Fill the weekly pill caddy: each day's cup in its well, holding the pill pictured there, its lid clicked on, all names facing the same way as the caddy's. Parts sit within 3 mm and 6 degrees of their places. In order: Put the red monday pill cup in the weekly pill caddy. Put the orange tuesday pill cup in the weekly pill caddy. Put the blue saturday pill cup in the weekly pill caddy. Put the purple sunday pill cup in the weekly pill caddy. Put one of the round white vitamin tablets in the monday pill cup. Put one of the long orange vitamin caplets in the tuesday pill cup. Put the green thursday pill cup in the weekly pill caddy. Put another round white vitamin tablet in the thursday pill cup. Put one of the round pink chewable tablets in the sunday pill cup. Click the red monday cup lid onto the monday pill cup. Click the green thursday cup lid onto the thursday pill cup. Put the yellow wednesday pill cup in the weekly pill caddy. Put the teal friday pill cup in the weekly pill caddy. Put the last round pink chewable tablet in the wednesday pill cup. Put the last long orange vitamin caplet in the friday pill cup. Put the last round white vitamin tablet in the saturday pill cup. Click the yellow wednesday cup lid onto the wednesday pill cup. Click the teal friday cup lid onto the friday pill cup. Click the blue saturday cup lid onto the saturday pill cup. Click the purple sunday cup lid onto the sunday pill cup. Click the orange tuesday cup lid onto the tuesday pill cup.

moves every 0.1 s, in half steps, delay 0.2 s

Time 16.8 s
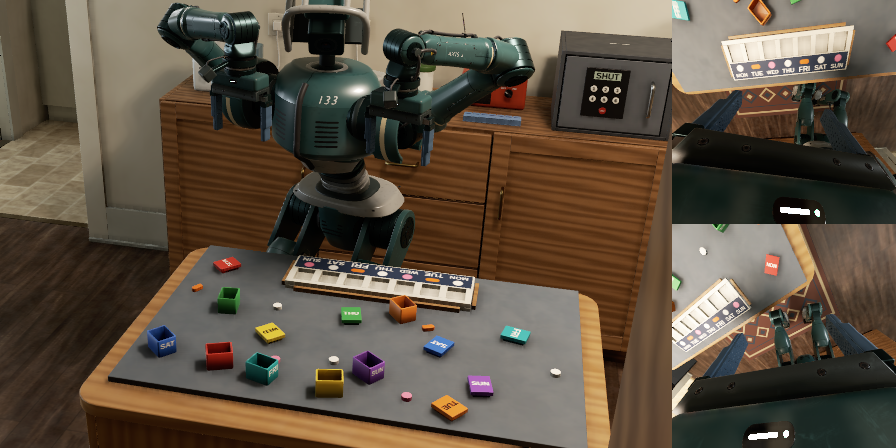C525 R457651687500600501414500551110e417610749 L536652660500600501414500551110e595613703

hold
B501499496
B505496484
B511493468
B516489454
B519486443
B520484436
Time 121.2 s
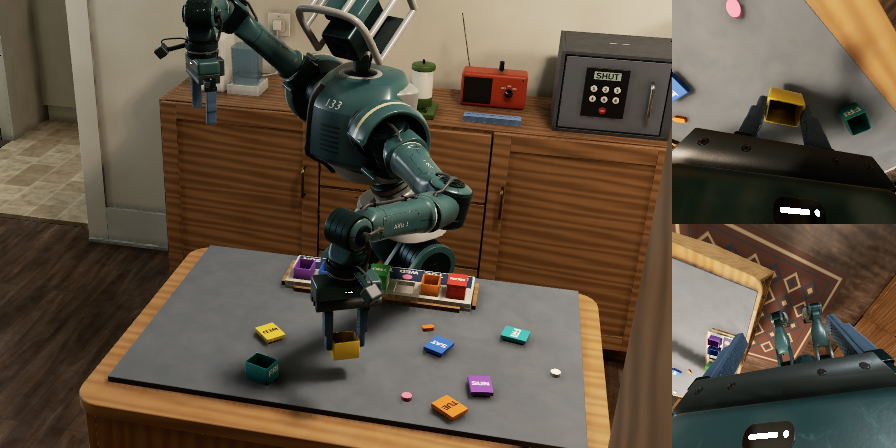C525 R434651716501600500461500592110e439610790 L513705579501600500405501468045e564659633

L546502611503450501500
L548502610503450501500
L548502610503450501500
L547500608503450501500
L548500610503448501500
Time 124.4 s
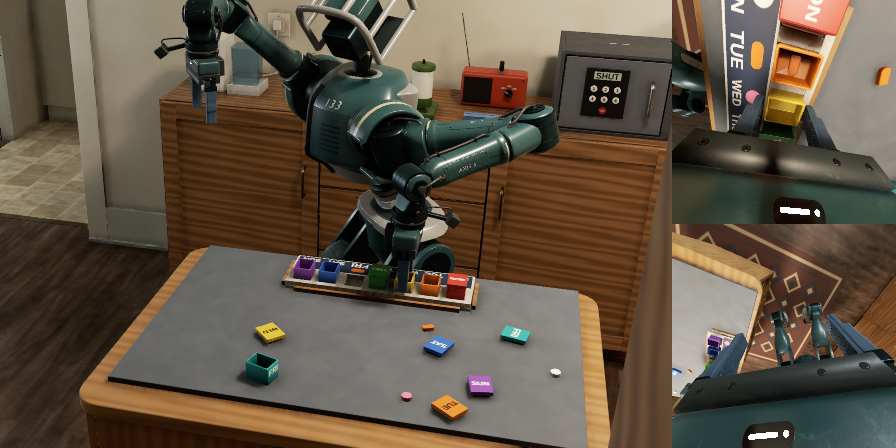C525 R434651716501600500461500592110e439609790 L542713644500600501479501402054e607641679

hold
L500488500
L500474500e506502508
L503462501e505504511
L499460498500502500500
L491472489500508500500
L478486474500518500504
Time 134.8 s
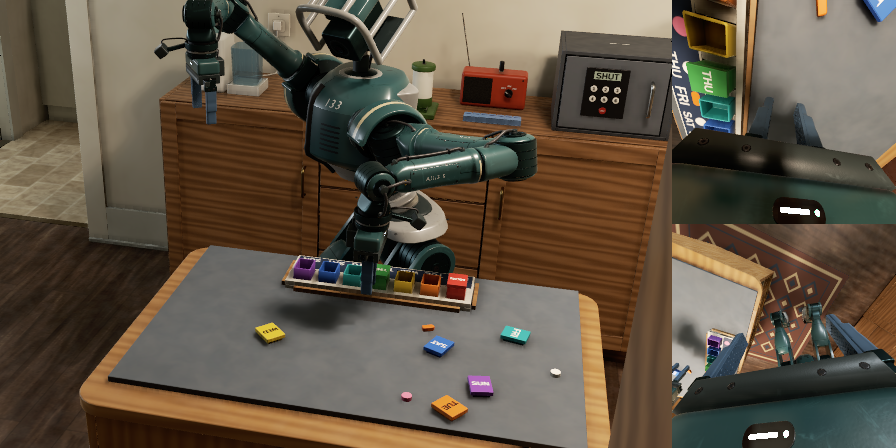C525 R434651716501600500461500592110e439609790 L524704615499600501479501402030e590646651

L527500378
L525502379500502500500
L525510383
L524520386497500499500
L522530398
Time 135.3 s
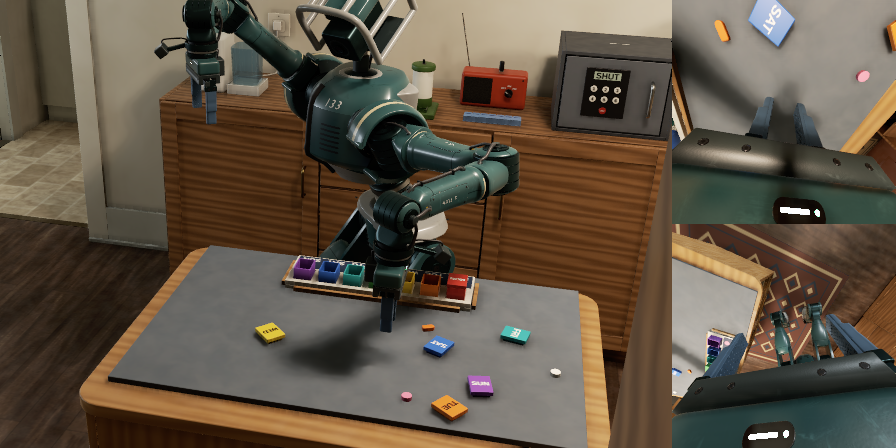C525 R434651717501600500461500592110e439609790 L532704582499600502479502402030e576652639

L520536412
L515536431
L508532451
L505522470
L501508487499500498500
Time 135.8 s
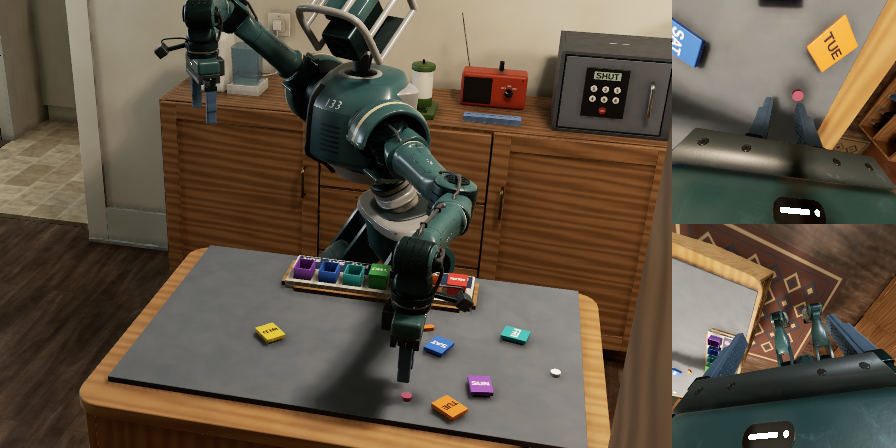C525 R434651716501600500461500592110e439609790 L537712559499600501479501402030e554663630

L498500496
hold
hold
L499510498
L499520498
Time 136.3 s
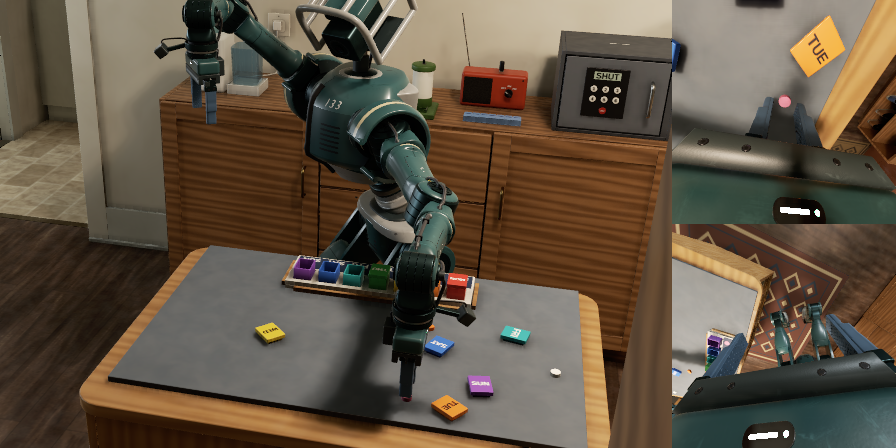C525 R434651716501600500461500592110e439609790 L538714556500600501479501402030e551664629

L500522500
L500516500
L500508500
hold
hold
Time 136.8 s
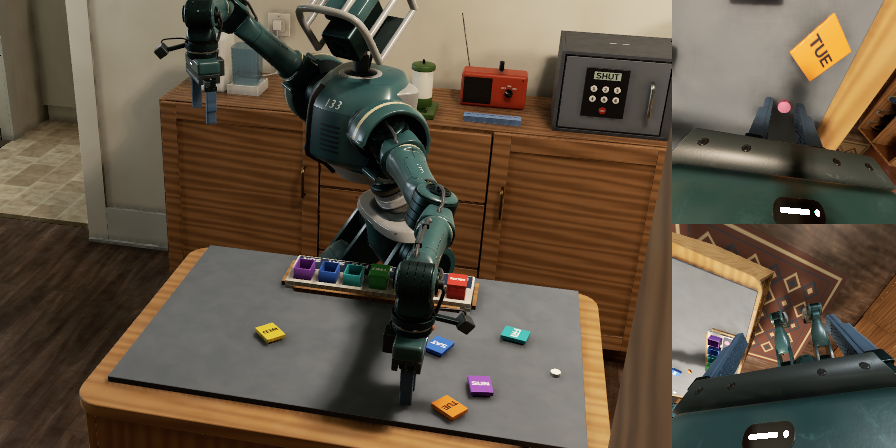C525 R434651716501600500461500592110e439609790 L537718556500600501479501402030e551665629

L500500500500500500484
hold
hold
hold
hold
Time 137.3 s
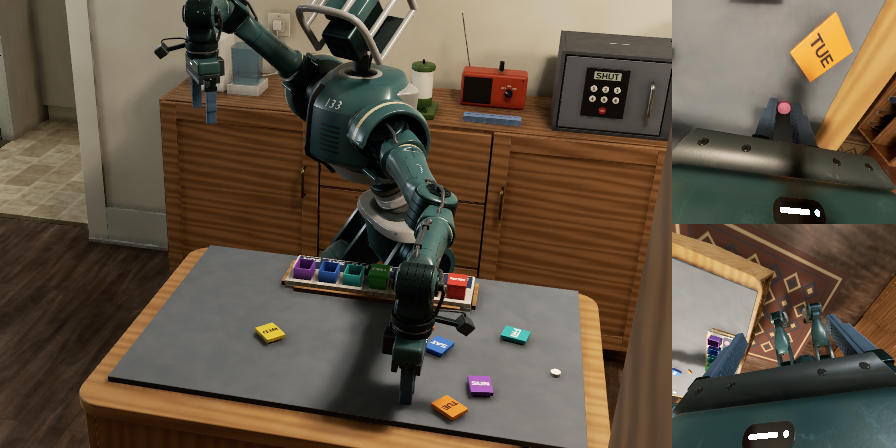C525 R434651716501600500461500592110e439609790 L538719556500600501479501402017e551665629

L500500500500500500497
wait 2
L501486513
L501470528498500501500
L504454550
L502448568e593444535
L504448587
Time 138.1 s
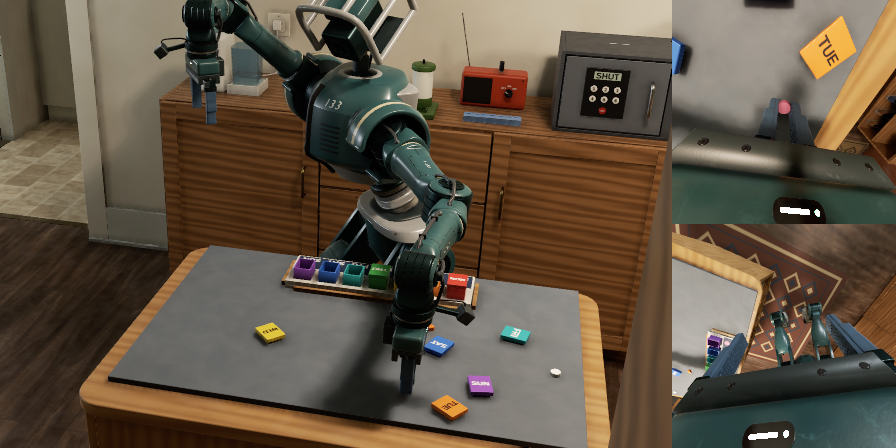C525 R434651716501600500461500592110e439609790 L538711564500600500479500402017e563660633

L505454604
L506468612
L505484617
L505496617
L507500614
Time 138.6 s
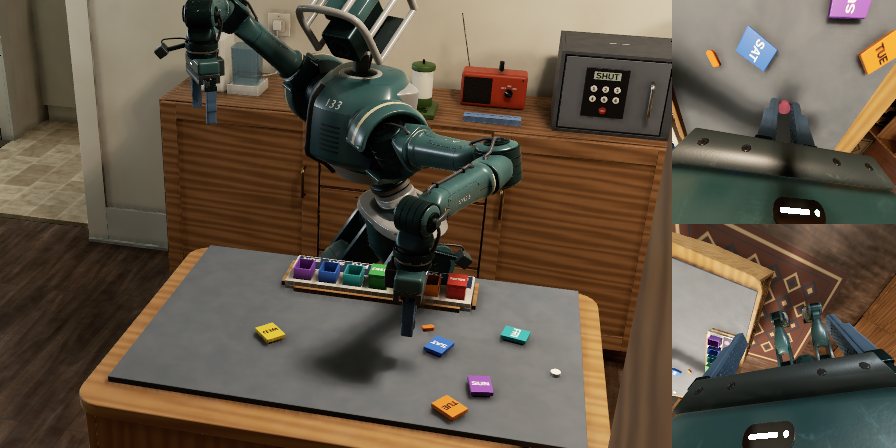C525 R434651717501600500461500592110e439610790 L539703589500600499479500402017e586644648

L507502614e551484565
L505502615
L506502612
L506500612
L505504604
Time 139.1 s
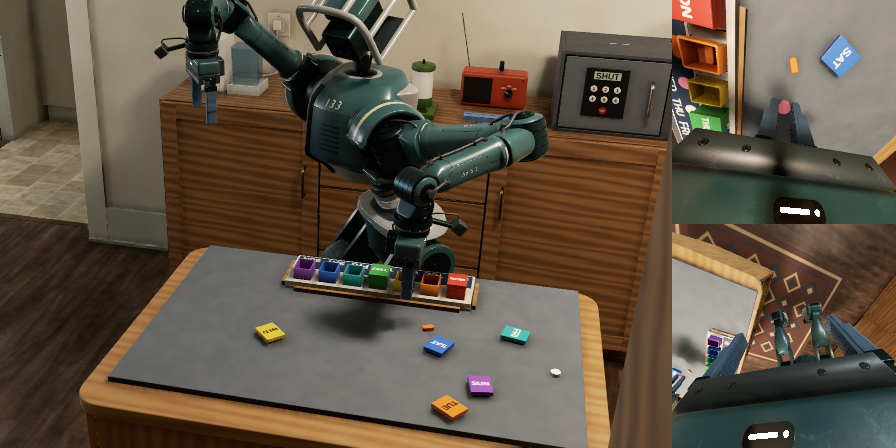C525 R434651716501600500461500592110e439609790 L541703620500600500479500402017e600638667

L504510594e526498558
L503514570
L502514547
L499510524
L499504509
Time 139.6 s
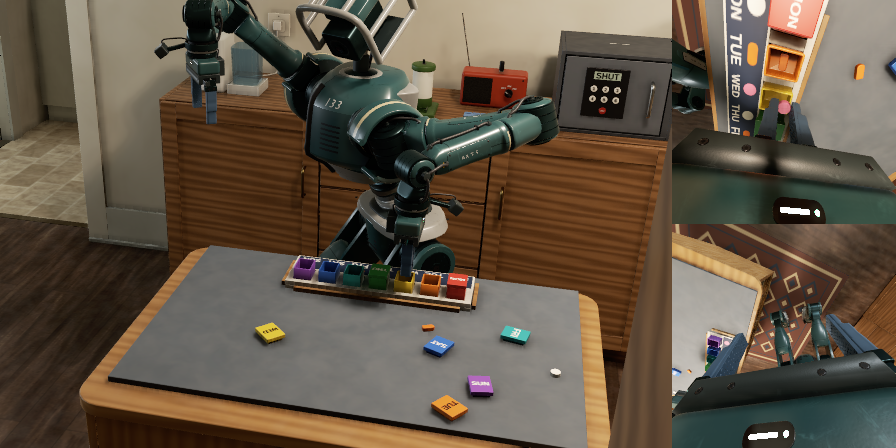C525 R434651717501600500461500592110e439609790 L543705643500600500479500402017e606637681

hold
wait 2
L499502498
L497506499501502502500
L497510499
L499510498500500500500
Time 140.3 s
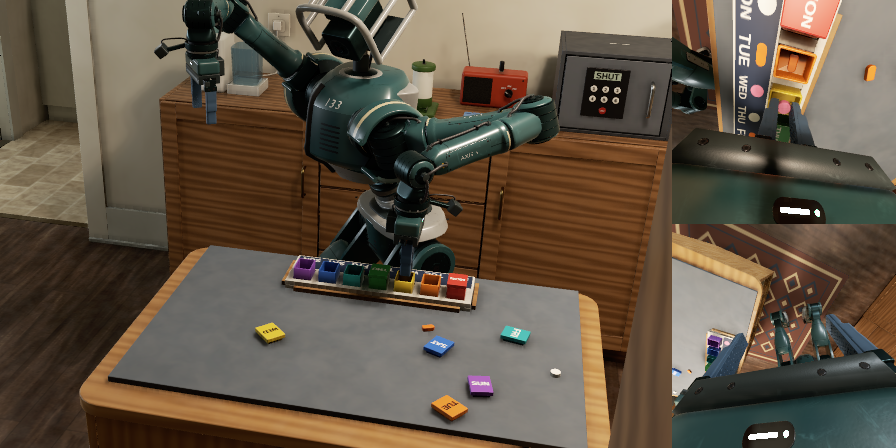C525 R434651716501600500461500592110e439609790 L542707644499600501478500402017e606637681

L500510500
L500510500
L500510500
L500510500
L500508500
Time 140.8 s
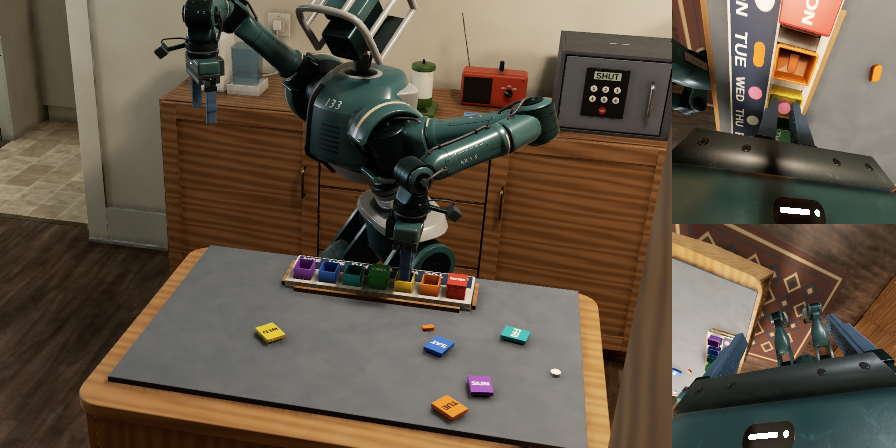C525 R434651716501600500461500592110e439609790 L542709643499600501478500402017e606637680

L500508500
L500510500
L500510500
L500510500
L500510500
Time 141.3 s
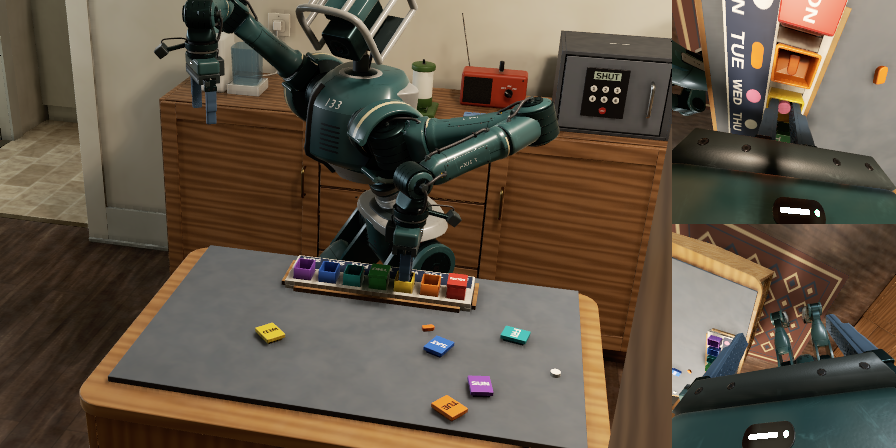C525 R434651716501600500461500592110e439609790 L542712643499600501478500402017e606637679

L500508500
hold
hold
L498498501500500500504
hold
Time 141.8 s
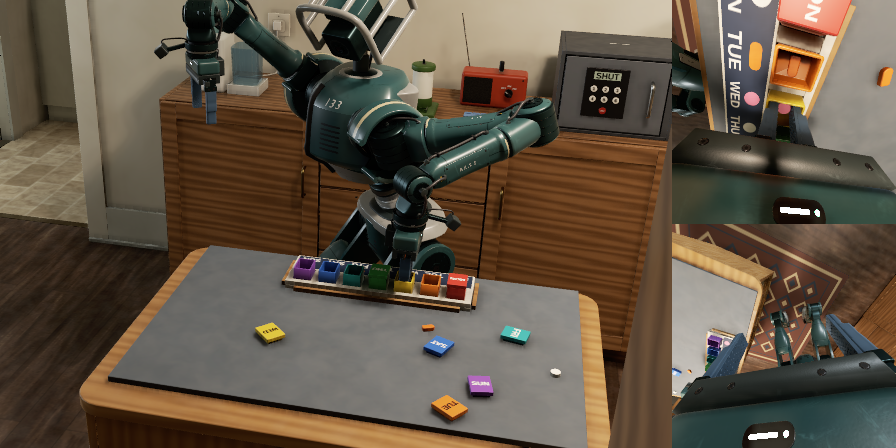C525 R434651716501600500461500592110e439609790 L542714643499600501478500402017e606637679

L500500500
L500500500500500500494
hold
L500500500500500500496
hold
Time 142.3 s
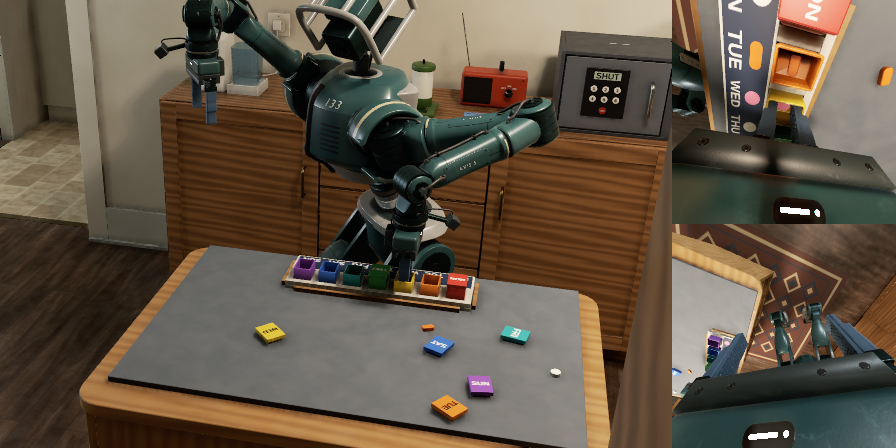C525 R434651716501600500461500592110e439609790 L542713644499600501478500402014e606637679

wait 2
L500488500
L500474500e504504509
L501466502
L502466499500502500500
L502478495500512500500
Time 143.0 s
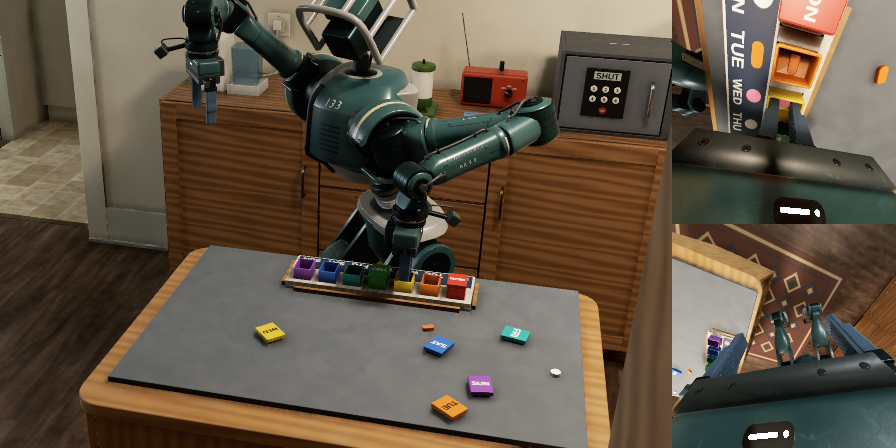C525 R434651717501600500461500592110e439610790 L542710644499600501478500402015e606638680

L504492488500526500509
L504500479500548500500
L507502471500568500500e502520484
L511500463500584500500e500526480
L511500459500594500500e500524480
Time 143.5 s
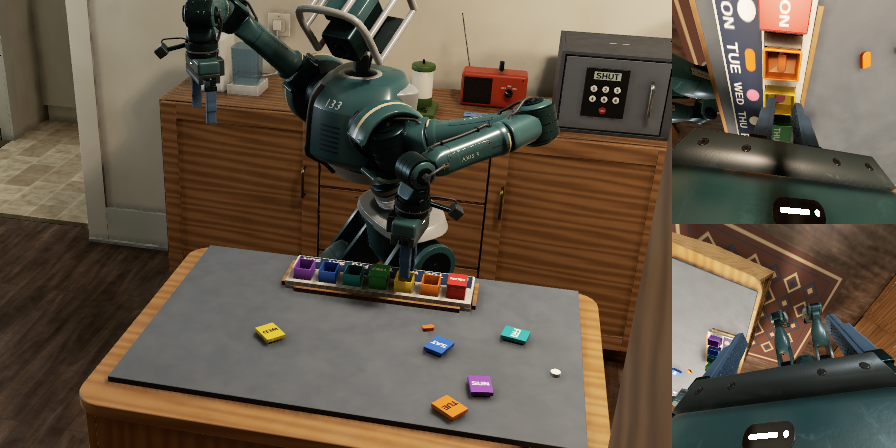C525 R434651716501600500461500592110e439609790 L543706640499600501453500412024e606639679

L513500458498600501500e497520482
L513500458498600501500e497518482
L513500458499600498500e495516478
L511500459499600498500e492516475
L512500456500600500500e493516477
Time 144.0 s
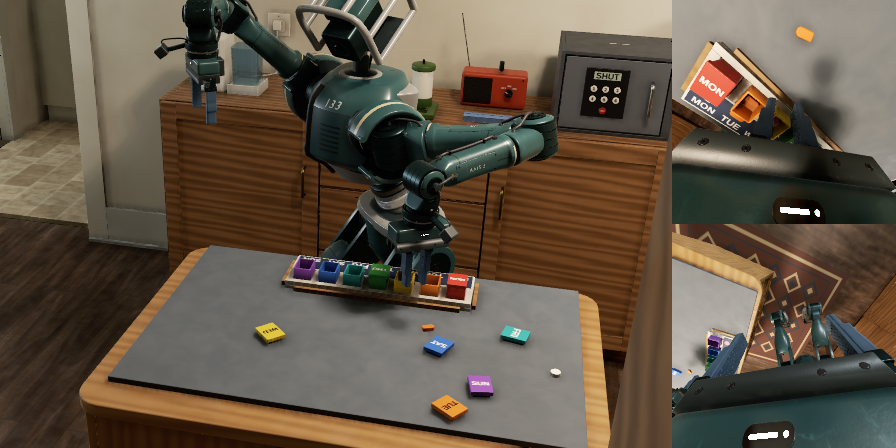C525 R434651717501600500461500592110e439610790 L546706629499600502402500482024e606645674

L513502458500600500500e493516479
L513506458498602501500e492514480
L511512459497598499500e492512482
L510522461497590499500e492516482
L510532466500578500500
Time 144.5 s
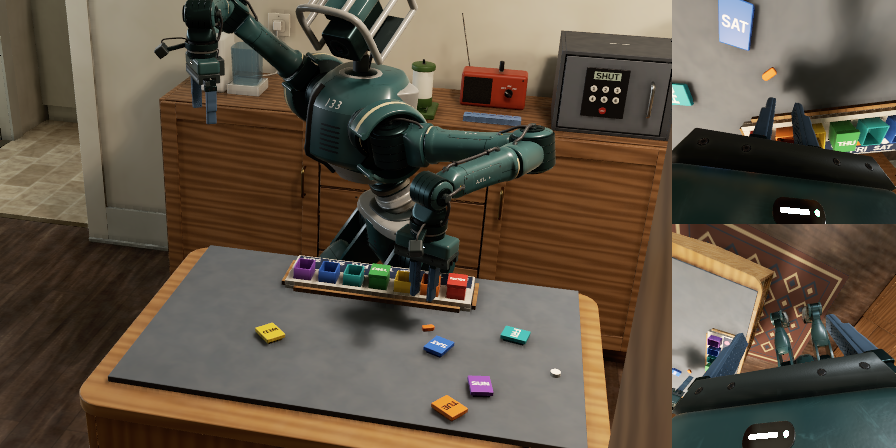C525 R434651716501600500461500592110e439610790 L549707617501600502428499569024e603649668

L507532475500556500500
L505526485499536498500
L501514493499518498500
hold
hold
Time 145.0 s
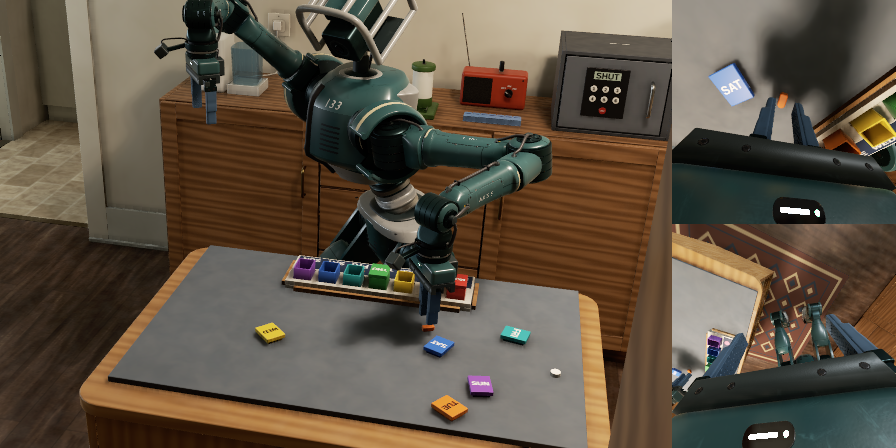C525 R434651716501600500461500592110e439610790 L551714610502600501475499597024e602651664

hold
L503510501498500501500
L503520503
L503522503
L500518500
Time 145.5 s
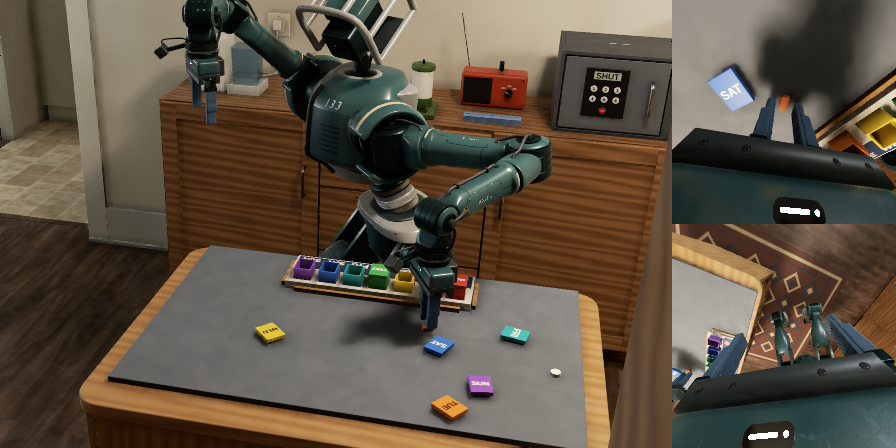C525 R434651716501600500461500592110e439610790 L552717611502600501476500597024e602652665

hold
hold
L500500500500500500485
hold
hold
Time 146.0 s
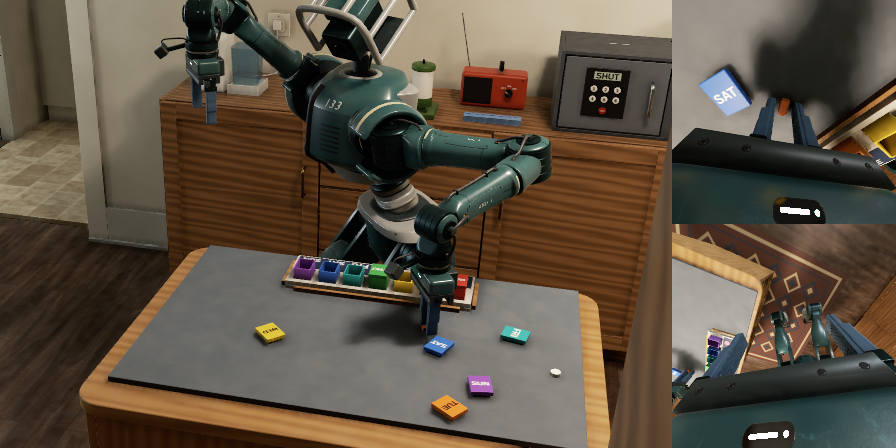C525 R434651716501600500461500592110e439610790 L552719611502600500476500597019e602652664

hold
hold
L500500500500500500497
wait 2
L496488506500488500500
L488472514500472500500
L478454524500452500500
L469442535501432502500e503492507
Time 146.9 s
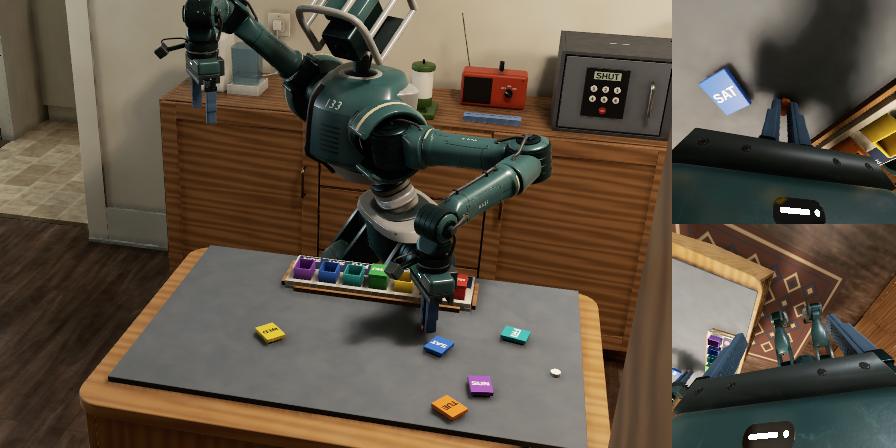C525 R434651716501600500461500592110e439610790 L551717611502600501470500595011e602651665

L462442544501416502500e502494506
L457448548501406502500e498490501
L455466549500400500500e494484496
L455484549503398501500e493486494
L454496550501398502500e492486492
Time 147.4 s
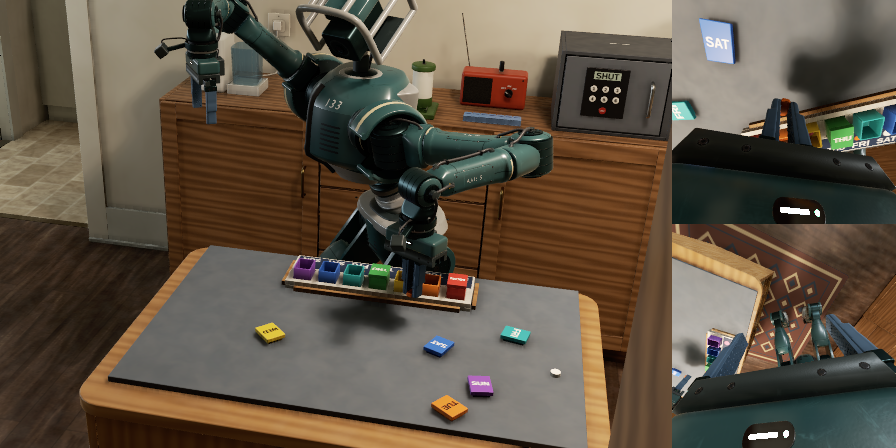C525 R434651716501600500461500592110e439609790 L541703622501600500414500551011e602648666

L455500549501400502500e489488489
L455500549503400501500e488486486
L455500549503400501500e483488481
L455502547500400500500e482490477
L455502547500402500500e480492474
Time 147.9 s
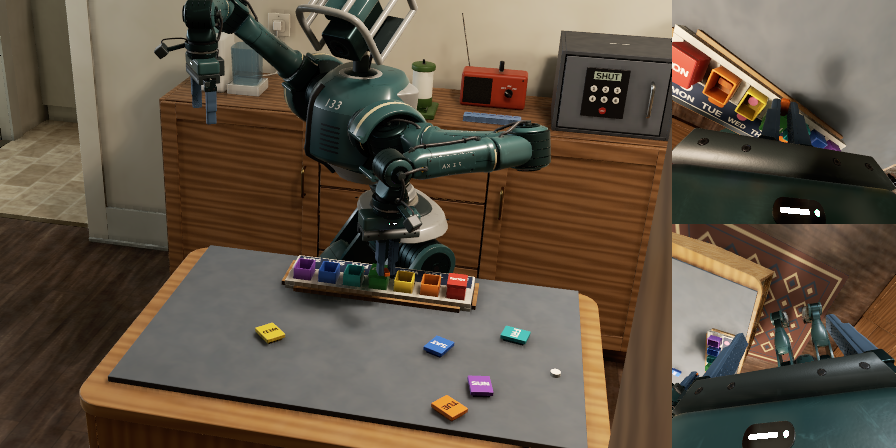C525 R434651716501600500461500592110e439609790 L529702636500600501409500459011e599644662

L460510545501410502500
L466518538501422502500
L475520528503442501500
L484518518503464501500
L492510508500482500500
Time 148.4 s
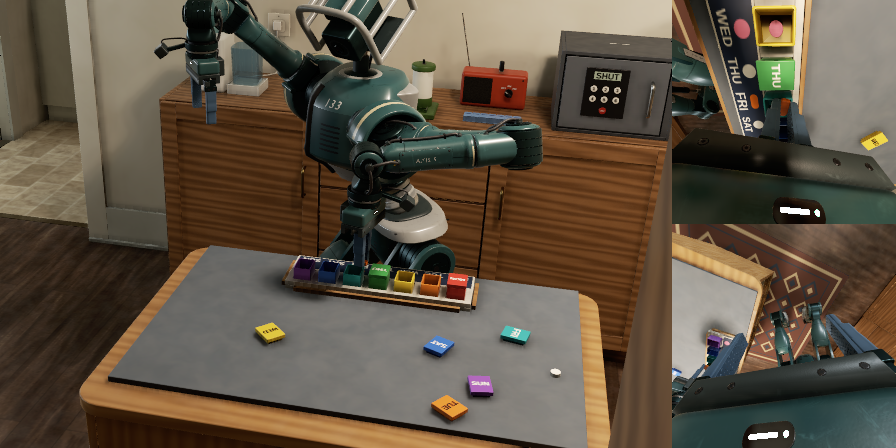C525 R434651717501600500461500592110e439610790 L518704648500600500467500406011e593642656

hold
L500500500
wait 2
L499504498
L497508499
L497518499
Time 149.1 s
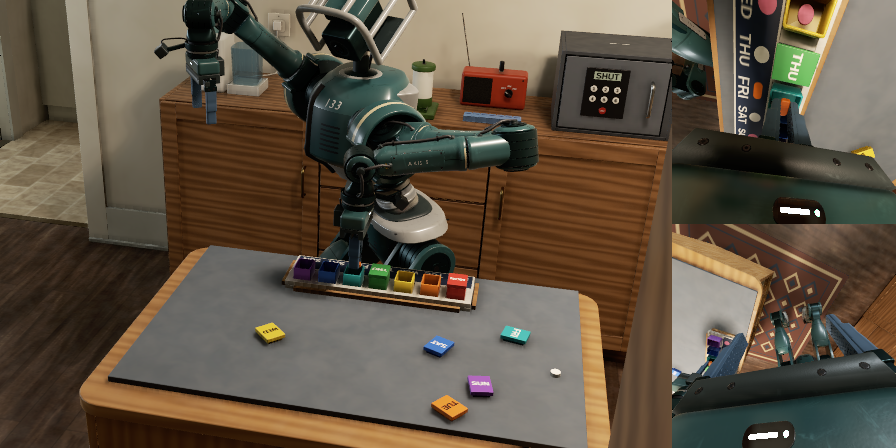C525 R434651716501600500461500592110e439610790 L517706649499600500478500402011e592642654

L500528500
L500532500
L500528500
L500524500
L500518500498498501500
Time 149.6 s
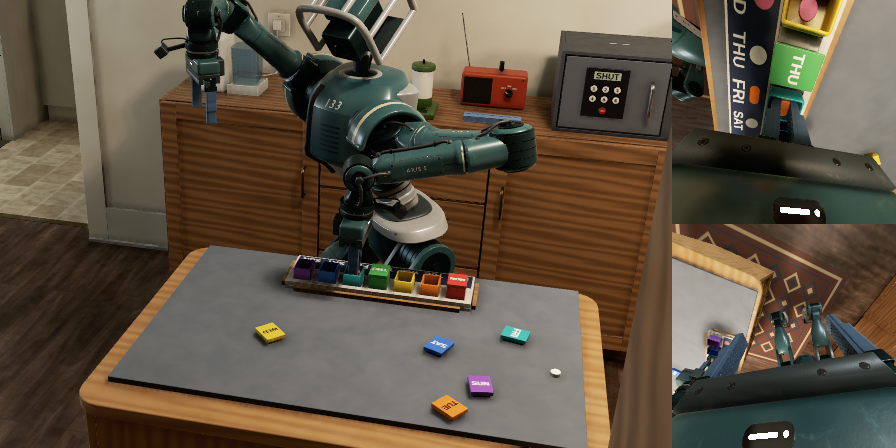C525 R434651716501600500461500592110e439610790 L517713649500600501478500402011e590642653

hold
L500502500
hold
hold
L500500500500500500505
hold
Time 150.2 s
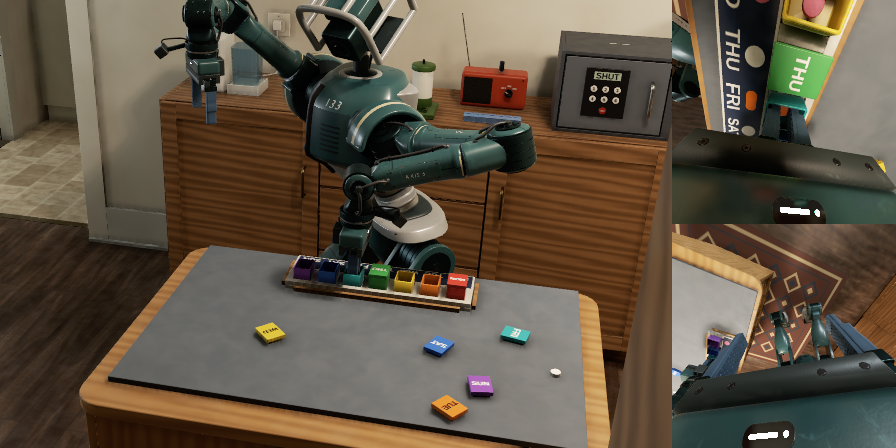C525 R434651716501600500461500592110e439610790 L517716649499600500479500402011e590641653

hold
hold
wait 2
L500486500e508506503
L500472500
L500456500
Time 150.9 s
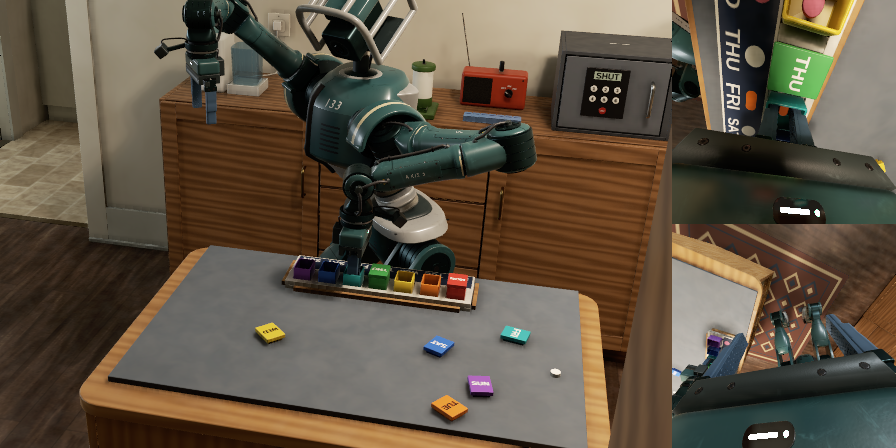C525 R434651716501600500461500592110e439610790 L516715649499600500479500402016e590642653

L504448498
L513454490
L526466480502502499514
L547482461
L568496444500500500500e541496557
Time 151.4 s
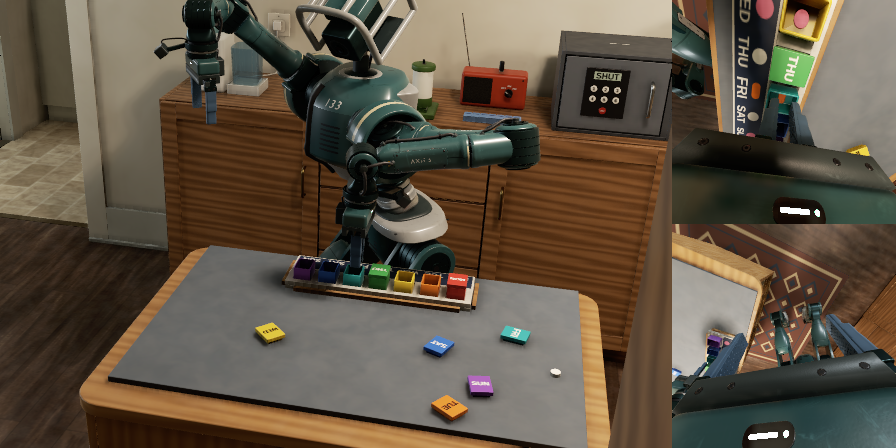C525 R434651716501600500461500592110e439610790 L519703647499600500478500402016e594641658

L585500428e540500559
L595500421e530500552
L600500417e525500544
L600502417e517504530
L600502417e508506514
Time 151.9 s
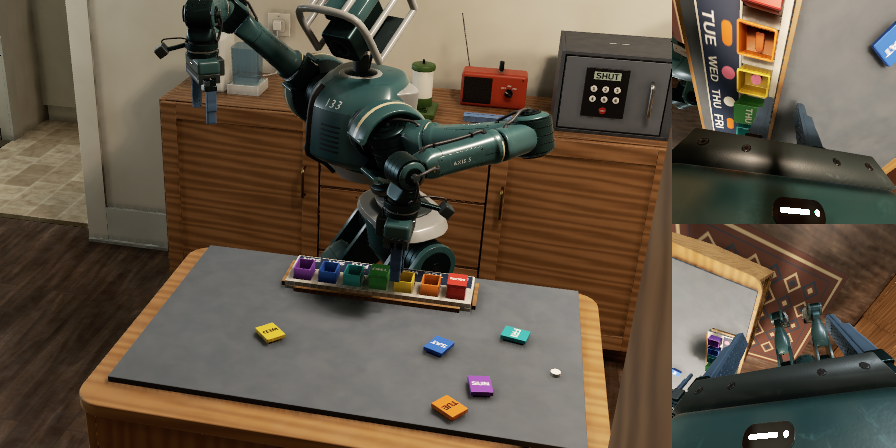C525 R434651717501600500461500592110e439609790 L542702628499600501479500402030e603641672

L600500417
L598500418
L597500416
L597502416
L597506416
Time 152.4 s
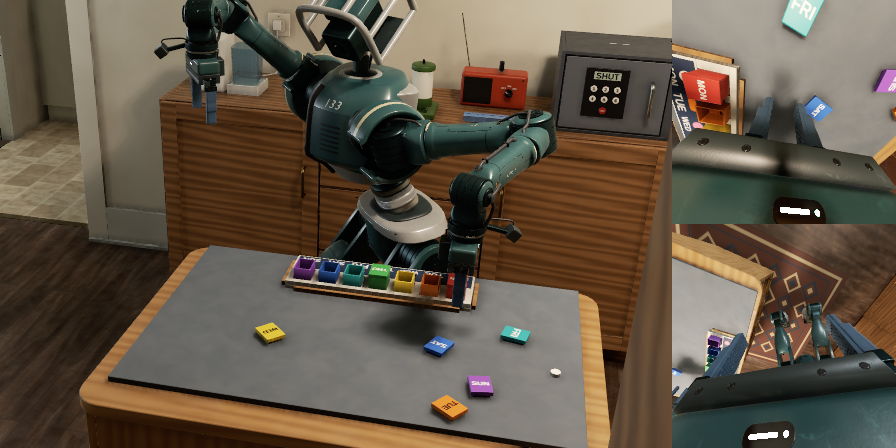C525 R434651717501600500461500592110e439610790 L569703605499600501479500402030e604642672

L597518416
L594530418
L586540425
L574544434
L553540450499500498500
